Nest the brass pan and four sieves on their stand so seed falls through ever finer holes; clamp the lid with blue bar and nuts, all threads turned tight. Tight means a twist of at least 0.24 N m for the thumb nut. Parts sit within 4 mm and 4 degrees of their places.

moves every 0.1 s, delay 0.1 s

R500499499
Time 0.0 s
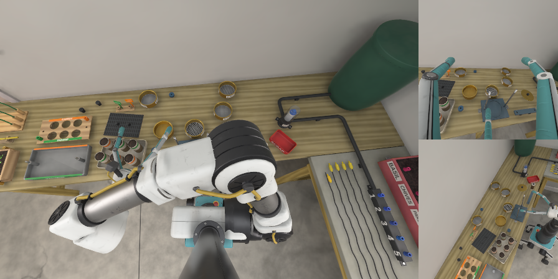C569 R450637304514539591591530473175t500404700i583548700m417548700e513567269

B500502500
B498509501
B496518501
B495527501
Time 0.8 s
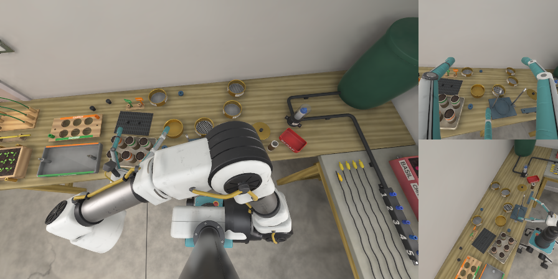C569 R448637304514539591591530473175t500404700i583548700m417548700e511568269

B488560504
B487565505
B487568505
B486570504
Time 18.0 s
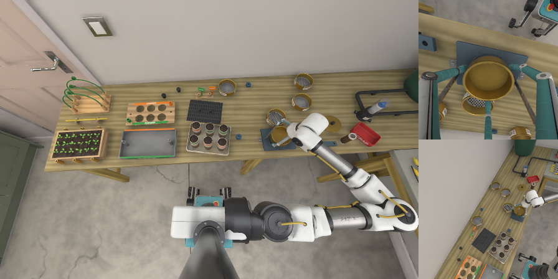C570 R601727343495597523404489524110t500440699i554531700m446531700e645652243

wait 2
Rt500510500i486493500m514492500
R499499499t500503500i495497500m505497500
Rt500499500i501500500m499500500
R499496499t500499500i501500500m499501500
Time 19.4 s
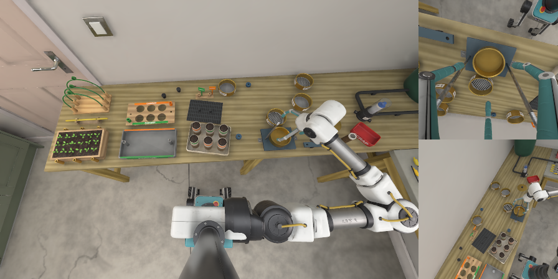C569 R601700343495597524404489524132t500428699i562536699m437536700e645649245

R498429500500501500500
R501434502501502499500
R511455516504504498500
R523481531507507496500e497495511
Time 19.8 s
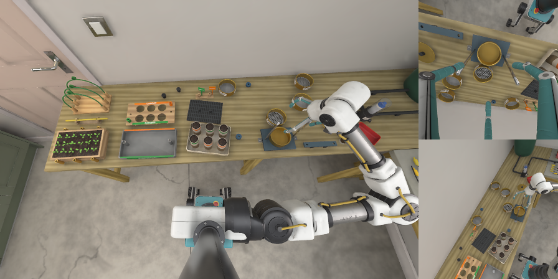C569 R602676344496597525404489525132t500428699i562536699m437536700e644645251

R531508542508509495500e499500506
R534524545508510495500
R532533545508509496500
R532538544507509497500
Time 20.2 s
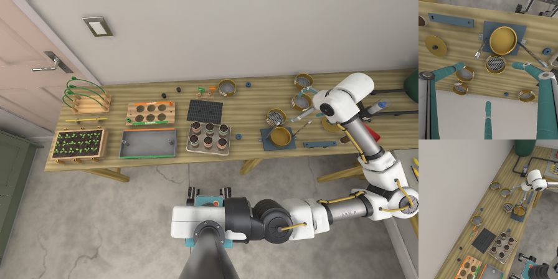C570 R613678358503594533407491534132t500428699i562536699m437536700e643644256

R531540544505509498500
R532541543504509499500
R531542543502509500500
R531541543500509501500e493503528
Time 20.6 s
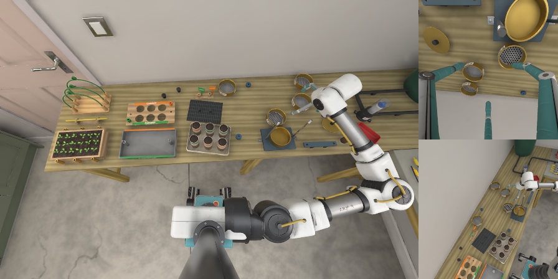C570 R624693374508593537410491544132t500428699i562536699m437536700e642646260

R531541544498509502500e490501535
R532540544496508503500
R532541544494508504500
R531539543493508504500
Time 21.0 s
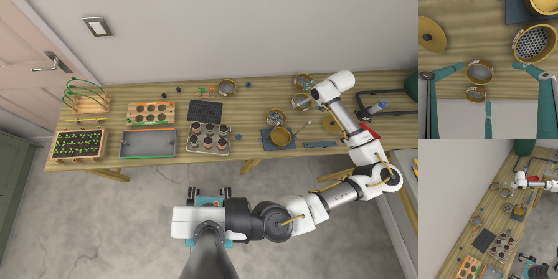C570 R636707389509594532416490553132t500428699i562536699m437536700e639646272

R526534538494508504500
R521527531495507503500
R512516518
R505507507499502500500
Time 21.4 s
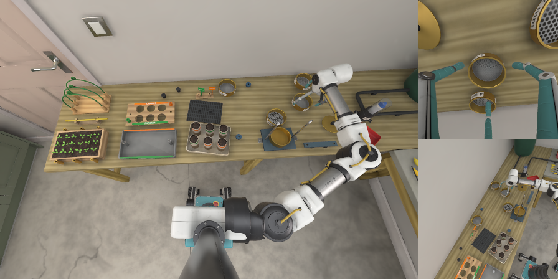C570 R645719401506597524421490561132t500428699i562536699m437536700e630648289

hold
hold
hold
R499510500
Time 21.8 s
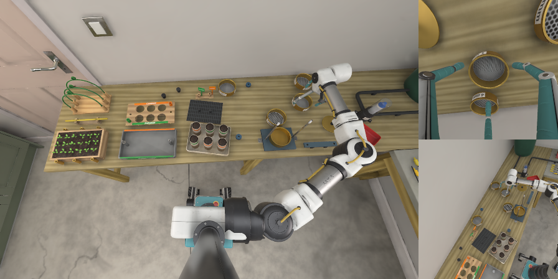C570 R646720402506597523422490562132t500428699i562536699m437536700e628649293

R499521499
R499529499
R499528499
R499518499
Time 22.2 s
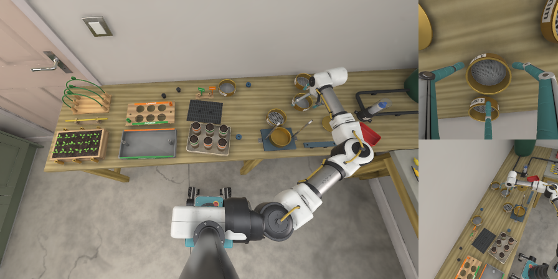C570 R646728402506597523422490562132t500428699i562536699m437536700e628651293

R498508499
Re497498505
hold
hold
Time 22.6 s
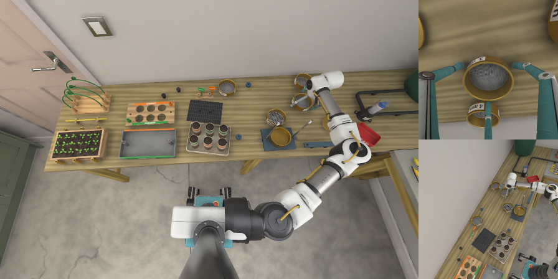C570 R646732403506597523422490562132t500428699i562536699m437536700e628653294

hold
R499498498t500503500i498499500m502499500
Rt500509500i493496500m507496500
Rt500512500i490494500m510494500
Rt500512500i490494500m510494500
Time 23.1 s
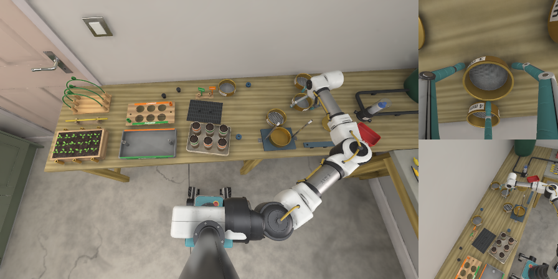C570 R646732403506597523422490562125t500432699i559534699m440535700e628652294

Rt500505500i496497500m509495500
Ri494497500m505497500
Rt500509500i487493500m512493500
Rt500515500i479489500m518489500
R499496499t500515500m519489500
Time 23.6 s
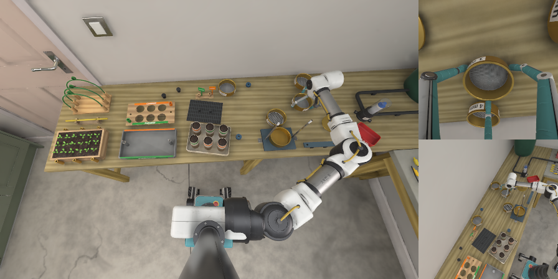C570 R646732403506597523422490562111t500440699i554531699m446531699e628652294

R499483499m520489500
R498466498
R495447494i481488499
R491436489
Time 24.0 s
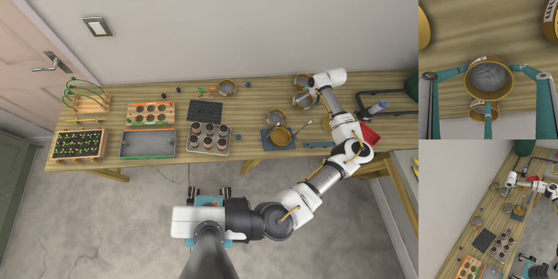C570 R646726402506597524422490562109t500441699i553531700m446531700e628651293

R487432483
R483433477e509479485
R478437470e511482479
R474441465i480490499m519491499e511483477
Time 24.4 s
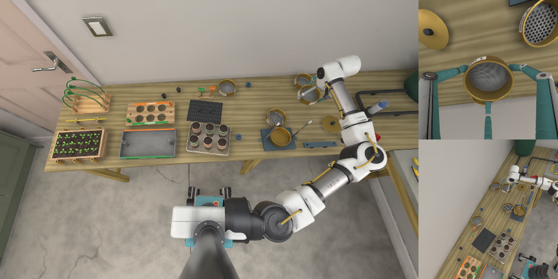C570 R642703397507597524422490562109t500441699i554530700m447531700e631644288

R470447460
R468451457
R465456454
R464459451
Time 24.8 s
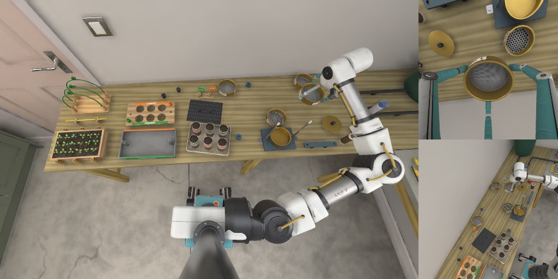C570 R632685384507597524422490562109t500441699i554531700m447531700e636639278

R462463449
R461466448
R460469448
R459472447
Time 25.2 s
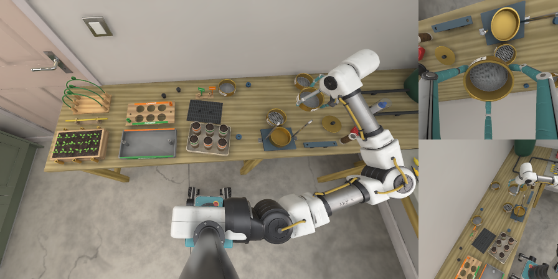C570 R619673367507597524422490562109t500441699i554531700m447531700e639638269

R458477446e506497477
R459484446
R466498455
R474512467
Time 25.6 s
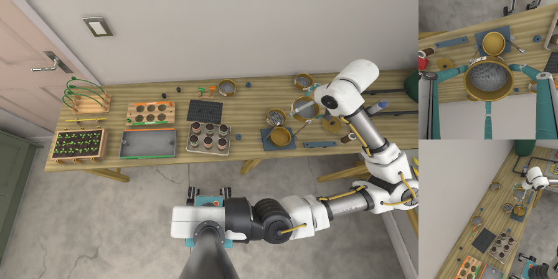C570 R606666349507597525422490562109t500441699i554531700m447531700e641638262

R485514482
hold
R497501497i479490499
hold
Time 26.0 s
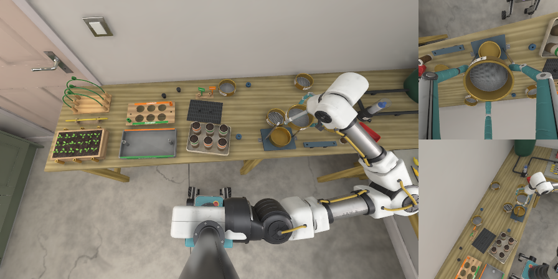C570 R601670343507597524422490562109t500441699i554531700m447531700e642639258

hold
R500513500496500502500
R500528500494500503500
R501547500494500503500
R500557499497500501500
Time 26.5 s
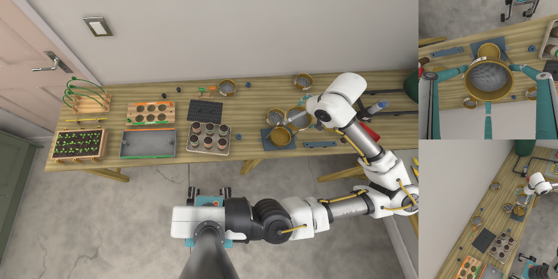C569 R601674343505598520422491562109t500441699i553531700m446531700e643640258

R499563498i479490499m520491499
R498564498
R498565499
R499563499
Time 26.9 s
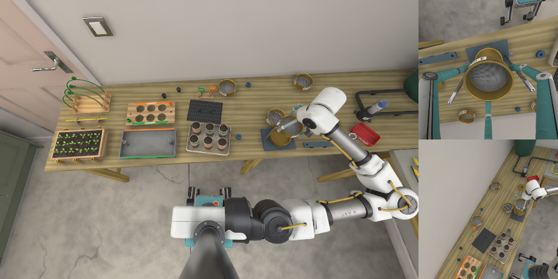C569 R601695343504598517422492562109t500441699i553531700m446531700e644646254

R499555498
R499544498
R498530498
R499518499
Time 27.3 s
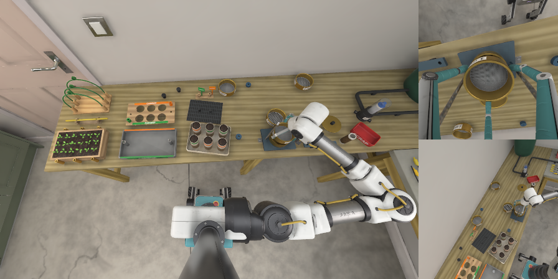C570 R601716342504598517422492562109t500441699i553531700m446531700e644650251

R499509499
Ri480490499m521492499
hold
hold
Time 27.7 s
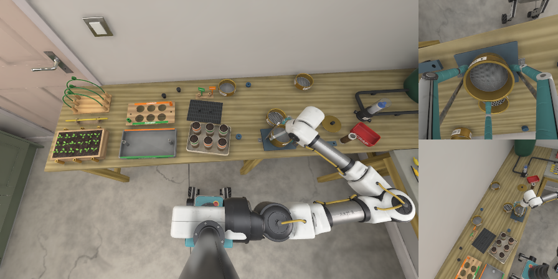C569 R601721343504598518422492562109t500441699i553532700m446532700e644651251

Rt500506500i490495500m510495500
R499499499t500499500i499500500m500499500
Ri501500500m499500500
R499496499t500498500i501500500m499500500
R498483499t500498500i501501500m499501500
R498466499t500497500i502501500m498501500
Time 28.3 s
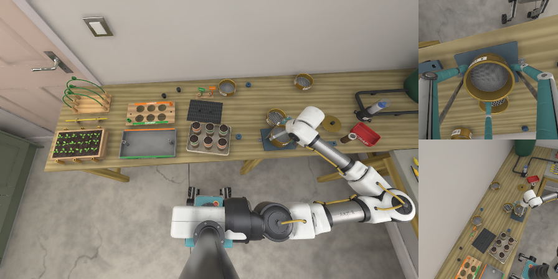C570 R601720343504598517422492562114t500439699i555533699m445533699e644651250

R498448499t500490500i507504500m493504500
R499436499t500490500m493504500
R499430499t500493500i504502500m496502500
R499428499m499500500
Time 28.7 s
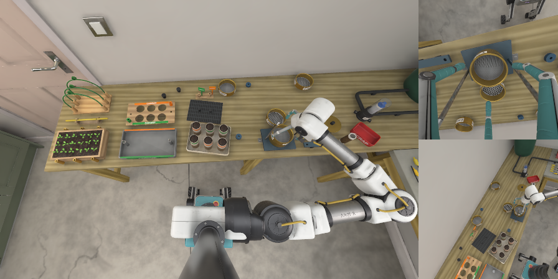C569 R601703343504598518422492562131t500429699i562536699m438537700e644649252

R498428499
R496430501500499500500
R486443513503498499500e493476521
R474461527507496499500
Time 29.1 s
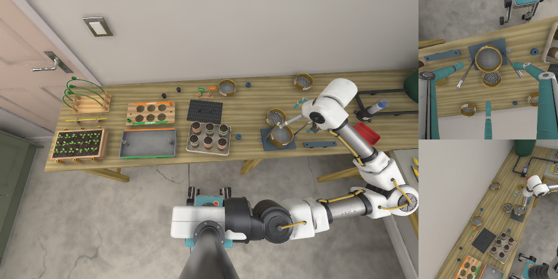C569 R601679343504598518422491562132t500428699i562536699m438536700e643644257

R464483540509495498500
R458500547510495498500
R456512550509494499500
R455517551509494499500
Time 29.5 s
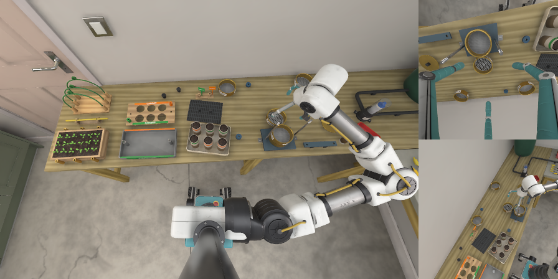C569 R589673358504596528418487556132t500428699i562536699m438536700e639636269

R456520550509494499500e484498536
R456522549508494498500
R457523549506494498500
R457524549505494499500
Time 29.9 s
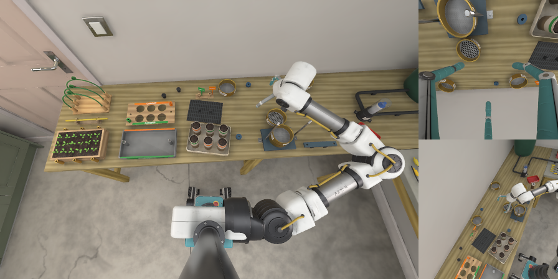C570 R574680376504593537414484549132t500428699i562536699m438536700e633635283

R457525549503495499500
R458525549502495499500e469506543
R458525549501494499500e465506543
R458526549500494499500e462505541
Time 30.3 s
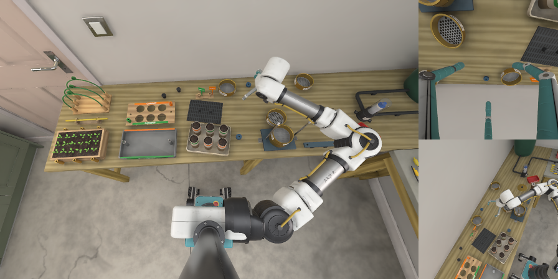C570 R560689394503592539411485543132t500428699i562536699m438536700e623636299

R459528549498494500500
R459528549497494500500
R459531548495494500500
R460532548495495499500
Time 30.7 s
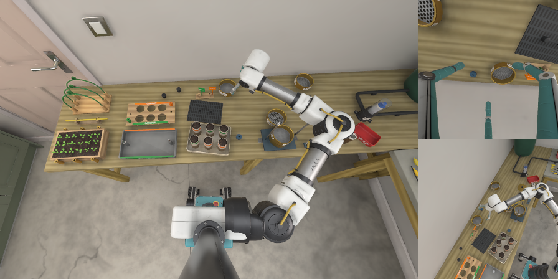C570 R546699411500593536408486537132t500428699i562536699m438536700e608638314

R461535546494495500500
R464538543494495500500
R472539533494495500500
R481536523495496500500e454518517
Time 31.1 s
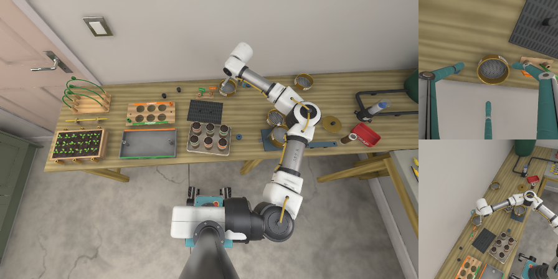C570 R534712426498596527406489532132t500428699i562536699m438536700e587643327

R491524511497497500500
R497510504
hold
hold
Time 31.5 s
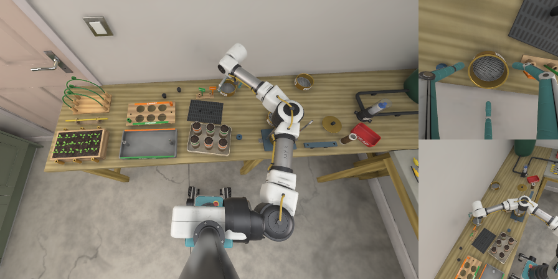C570 R531721430498597523405491529132t500428699i562536699m438536700e576648331

hold
R499510499
R498521499
R499530499
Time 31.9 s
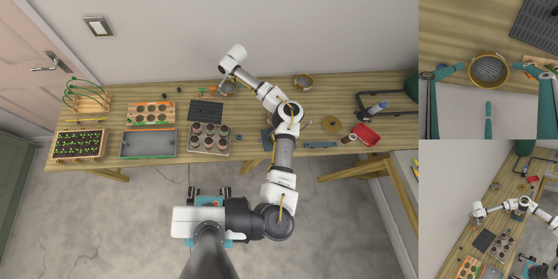C570 R531723431498597524405490529132t500428699i562536699m438536700e576648332

R499529499
R499519499
hold
R499501498
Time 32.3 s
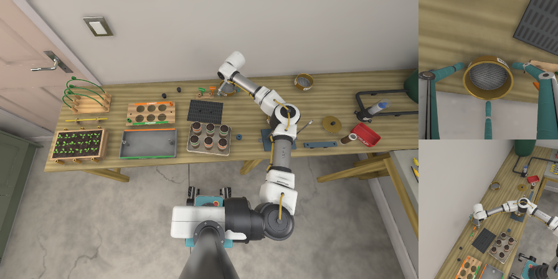C570 R531732431497597524405490529132t500428699i562536699m438536700e576654332

hold
hold
Rt500503500i498498500m502498500
Rt500509500i493495500m507496500
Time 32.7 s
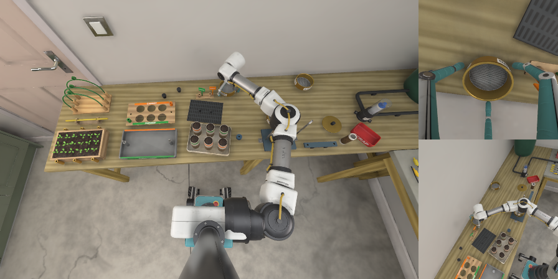C570 R531732431497597524405490529131t500428699i562536699m438536700e576654332

Rt500512500i489494500m510494500
Rt500512500i489494500m510494500
Rt500501500i498499500m502499500
Rt500505500i492495500m509495500
Rt500511500i485491500m516490500
Rt500514500i482489500m519489500
R499496499i482490500
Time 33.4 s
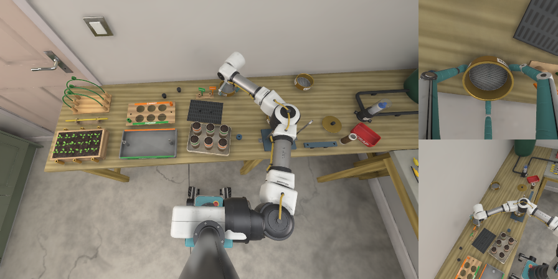C570 R531732431498597524405490529111t500439699i553531699m446531699e576654332

R499484499
R499468498e501484500
R499452492500502500500e506475498
R498443482500504500500e514469494
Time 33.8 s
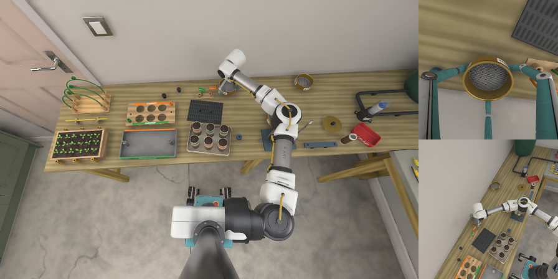C570 R531726430498597524405490529110t500439699i553530699m446531699e576652331

R497443469500506500500
R496447457500506500500
R496455448500506500500
R497459444499506500500
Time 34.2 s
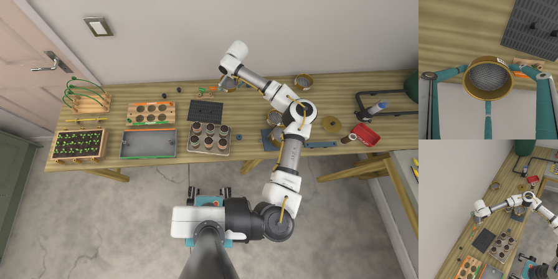C570 R530708420499597524407490535110t500439699i553530699m446531699e584642329

R496462441499507500500e532479482
R496464440499507500500e527478482
R495466439499507500500
R496468438499507500500
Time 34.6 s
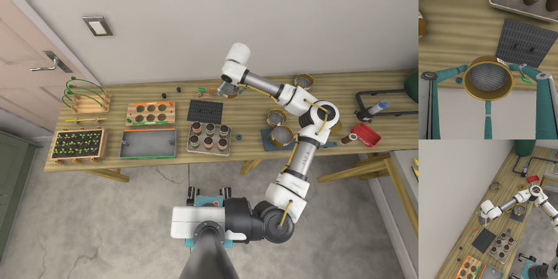C570 R529694400501597525410490543110t500439699i553530699m446531699e595633322

R495468438499507500500
R495469438499506500500
R495469438499506500500e517481482
R495469437499506500500e514478482
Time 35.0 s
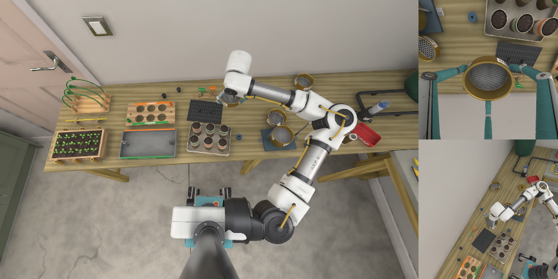C570 R528684379503597525414490550110t500439699i553530699m446531699e603627315

R495469437499507500500e513478482
R495470439499507500500e511479483
R496474447499506500500e508481485
R497478457499505500500
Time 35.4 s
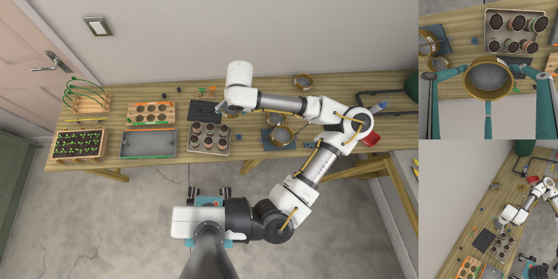C570 R527674359505597525418490556110t500439699i553530699m446531699e607620310

R498486472
hold
hold
hold
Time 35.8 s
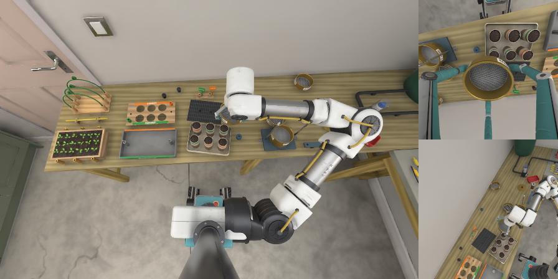C570 R527670350505597524420490559110t500439699i553530699m446531699e609616307

hold
hold
B499496502
B497488505
